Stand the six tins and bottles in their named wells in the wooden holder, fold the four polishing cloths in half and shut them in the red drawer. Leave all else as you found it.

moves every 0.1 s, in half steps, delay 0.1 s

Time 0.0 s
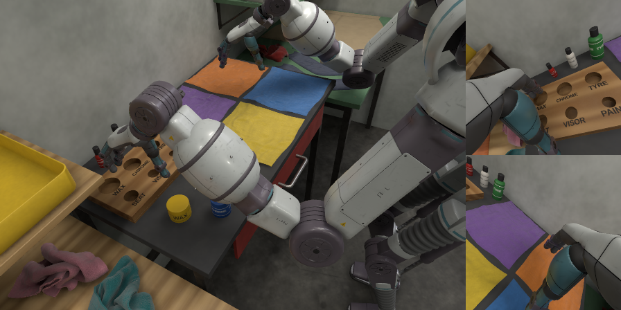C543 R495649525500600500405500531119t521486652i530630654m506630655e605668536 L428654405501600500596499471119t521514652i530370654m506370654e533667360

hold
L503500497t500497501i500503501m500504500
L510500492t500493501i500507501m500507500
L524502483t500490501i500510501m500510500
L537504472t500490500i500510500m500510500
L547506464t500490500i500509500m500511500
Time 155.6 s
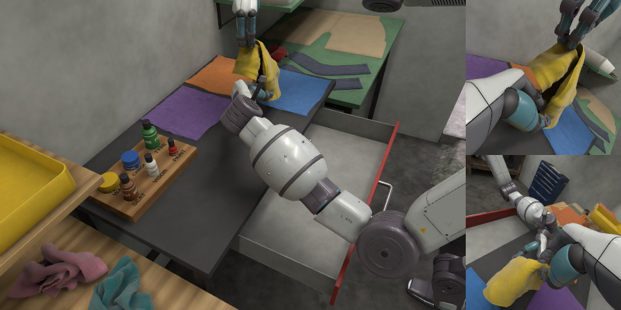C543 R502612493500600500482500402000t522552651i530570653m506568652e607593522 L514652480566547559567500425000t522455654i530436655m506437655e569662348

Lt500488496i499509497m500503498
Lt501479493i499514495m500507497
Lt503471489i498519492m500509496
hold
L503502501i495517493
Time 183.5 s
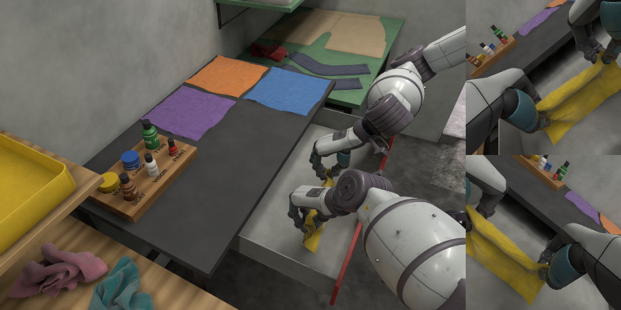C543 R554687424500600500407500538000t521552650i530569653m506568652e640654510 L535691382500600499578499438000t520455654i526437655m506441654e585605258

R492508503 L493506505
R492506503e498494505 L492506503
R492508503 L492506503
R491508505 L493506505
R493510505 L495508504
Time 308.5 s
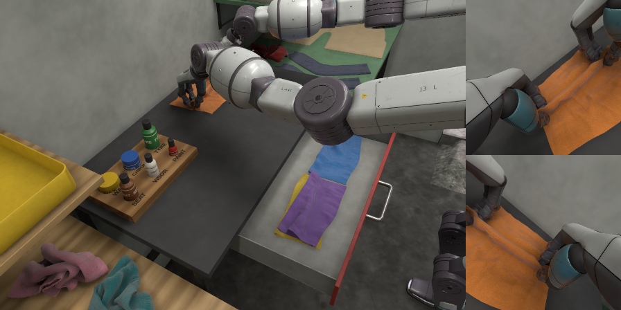C543 R472673551499600500406499533000t522548651i530567654m506567653e607606517 L453675506500600500579500438000t522450651i529431654m506433653e540611397

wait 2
Lt502483494m500505498
hold
R503510501
R502508499 L500508500
R502506499 L502504499t501482493i498514495m500506498
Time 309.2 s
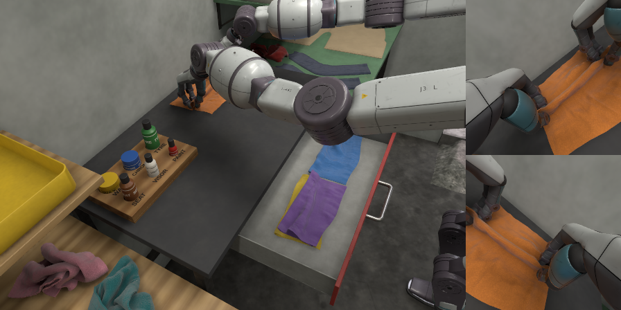C543 R472673551499600500406499533000t522548651i530567654m506567653e607606518 L452675506500600500579500439000t523450652i531432654m506433653e540611397

R502498499499502498500 L503498501
R503490497 L501490502
R503482497 L501480502i500515494
R506476498502502499500 L503472501t502481493i500515494
R505476496499504498500 L504472501
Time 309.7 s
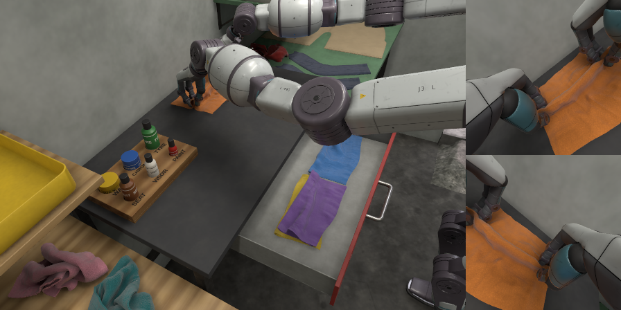C543 R472670550500600501406500534000t522548651i530567654m506567653e609605520 L453671506500600499579499438000t522450652i530433654m505434653e539610396

R504476494499504498500 L503476501m501506497
R502478495 L503478501
R503480497499502498500 L503478501
R503482497 L503478501
R501482497500502500500 L501480502502502499500
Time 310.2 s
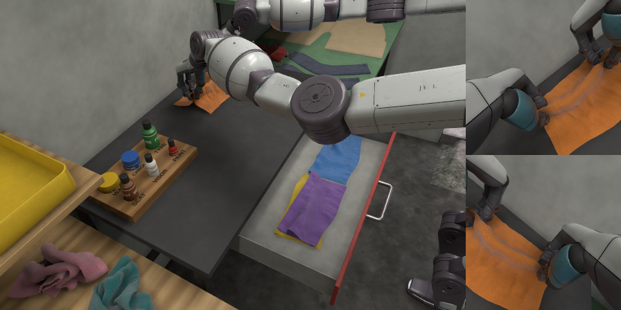C543 R473664549501600500407501537000t522548651i530567654m506567653e610603522 L453665506500600499579499438000t522450652i530432654m506434653e538608395

R501488497500502500500 L500486500
R501494497 L500494500
R499498498 L500498500
hold
hold
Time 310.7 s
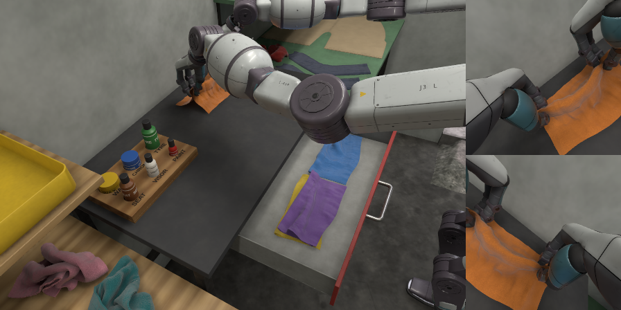C543 R473661549501600500407501538000t522548651i530567654m506567653e611602523 L453663506500600500578500438000t522450652i530432654m506434653e538608394

hold
hold
hold
L502502499
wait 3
R502498499 L500500500
R502494499 L500496500
R502492499 L500492500
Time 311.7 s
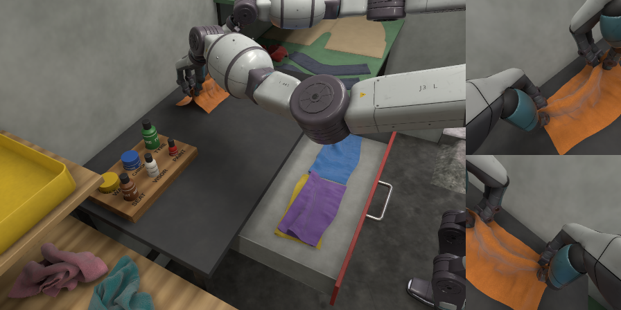C543 R474661549501600500407501538000t522548651i530567654m506567653e611602523 L454663506500600500578500438000t522450652i530432654m506434653e537608394

R502490499 L501490497
R503490497 L501490497
R504488499 L501488497
R504484499 L502484499
R504480501 L502480499
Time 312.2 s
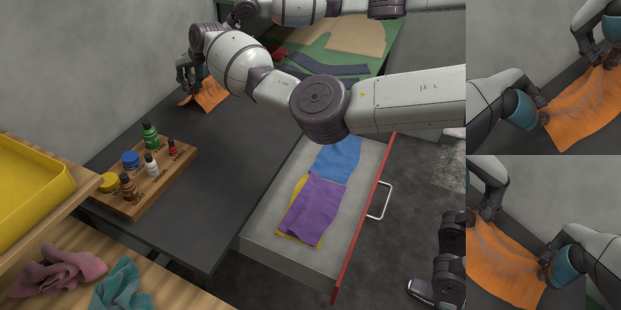C543 R474658548501600500407501538000t522548651i530567654m506567653e612602524 L454660506500600500578500438000t522450652i530432654m506434653e537607393

R506476498 L504476499
R508474497 L503472497500498500500
R507470495e512488515 L504470494
R508468493501500502500e513486519 L505466496e490484489
R514466493 L508466493
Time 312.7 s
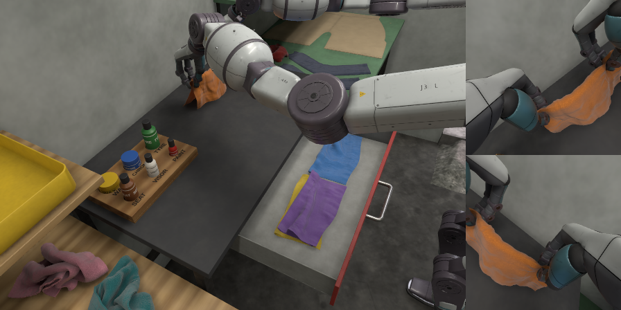C543 R476651547500600500407500538000t522548651i530567654m506567653e614599529 L455652505500600500579500438000t522450652i530432654m506434653e535605391

R520466491 L516464490
R527468486 L524468485
R534472481 L531470480
R538472476 L536472476
R542472474 L542472476
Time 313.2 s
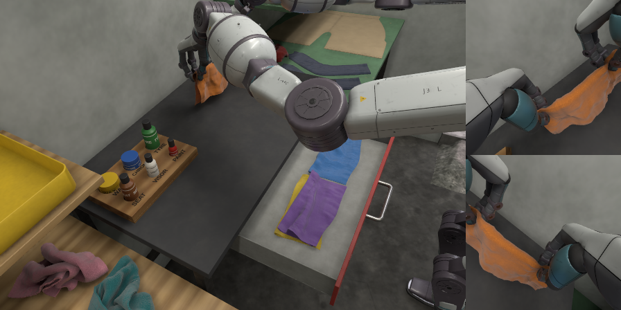C543 R483643543499600501407499538000t522548651i530567654m506567653e622599536 L461644501500600500579500439000t522450652i530432654m506434653e533604382

R546476473 L546476473
R549482472e541500530 L549482472e492504454
R553490470e543502531 L551490471
R555494470e542504529 L552494468
R554500468 L554502468
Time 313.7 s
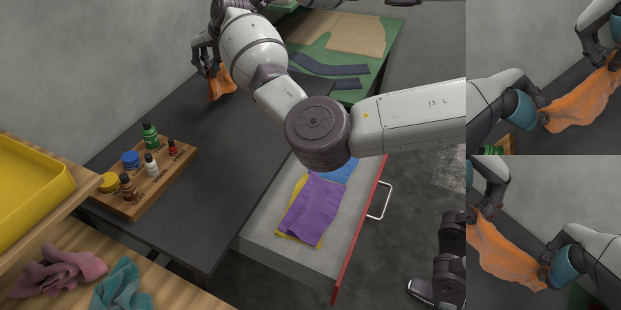C543 R496638536499600501407499538000t522548651i530567654m506567653e633600544 L474639494499600500579501439000t522450652i530432654m506434653e531607370

R554498468 L554500468
R554498468 L554498468
R556498467 L556500467
R556498467 L556500467
R557500469e537502519 L555500470e501504461
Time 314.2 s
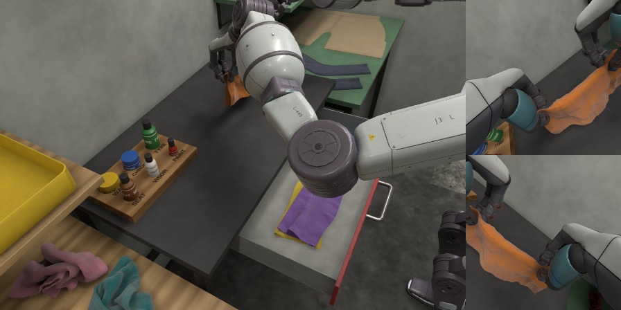C543 R509638528499600501407499538000t522548651i530567654m506567653e642603549 L487639486500600501579501439000t522450652i530432654m506434653e532611360

R554500468e536498517 L555498470
R554500468 L554500468497500499500
R554500468 L554500468
R554500468 L554500468
R555498470499500496500 L555500470
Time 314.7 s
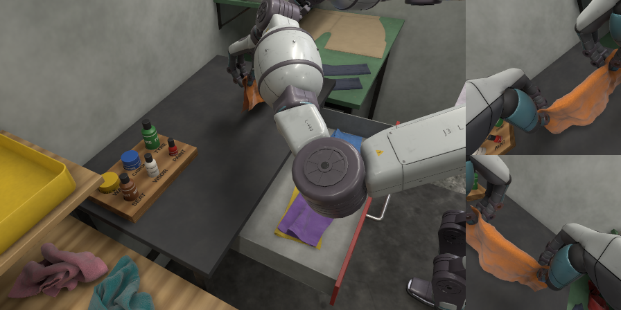C543 R525638519499600501407499538000t522548651i530567654m506567653e654604554 L503639477499600500579501439000t522450652i530432654m506434653e533613349

R555498470 L555502470
R554500468499500496500e528498513 L554500468497500497500
R554502468499500496500e527496511 L554500468496500495500e501500474
R554500468499500496500e527498509 L554500468
R554498468499500496500e526500508 L553498470497500497500
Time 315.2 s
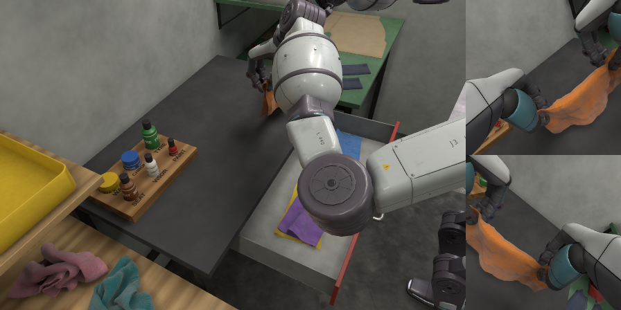C543 R539637511501600500408501538000t522548651i530567654m506567653e662604556 L517638469501600499579499439000t522450652i530432654m506434653e534614341

R556502467498500494500e524500508 L555502470
R555502470 L554502468497500497500
R554500468497500497500 L554502468496500495500
R554500466496500495500 L555502470
R554504468497500492500 L553504470496500495500
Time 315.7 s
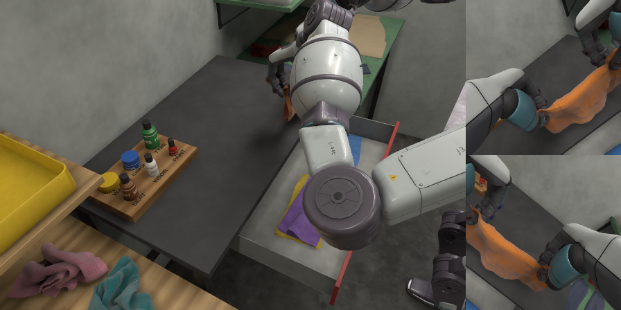C543 R553638502504600498408504538000t522548651i530567654m506567653e669605558 L531639461503600497579496439000t522450652i530432654m506434653e536616336

R553508470497500492500 L553508470495502493500
R552510468497500491500e517496505 L552510468493502492500e503500486
R550512469497500491500 L553514470493500492500e504500488
R551516471497500491500 L549516472493500492500e505504490
R549522472497500491500 L549524472495500491500e508512487
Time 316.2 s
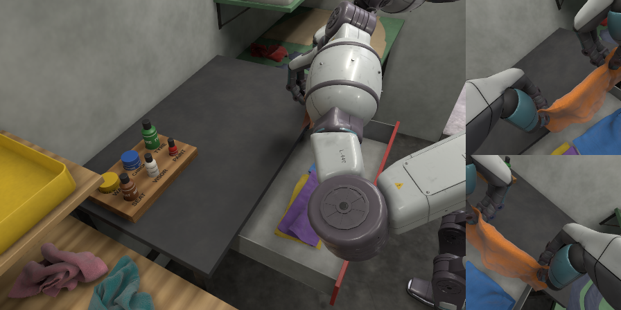C543 R566640495509599496408510538000t522548651i530567654m506567653e672605559 L544641453508599493578489439000t522450652i530432654m506434653e537617332

R547528472497498492500 L546528473496500495500
R544534474 L544534474497500497500
R542538476499500496500 L542540476497500497500
R542540474499500496500 L542540476497500497500
R540540475499500496500 L541540477497500497500
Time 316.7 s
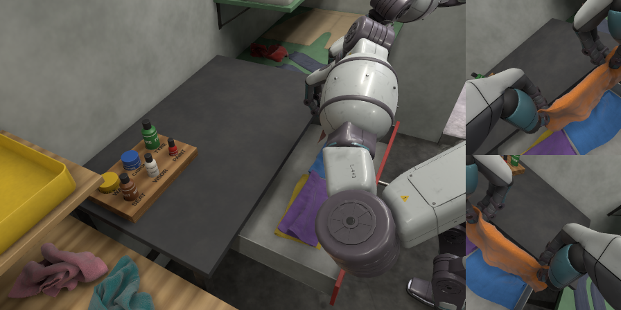C543 R579649487514599494409515537000t522548651i530567654m506567653e679610559 L557650446512599490578484439000t522450652i530432654m506434653e541622327

R540540475499500496500 L541540477497500497500
R539538478499500496500 L539540478
R539538478499500496500e521512499 L537538478499500498500
R537536480e519510500 L537536478499500496500
R535532479499500498500 L535534479e511510483
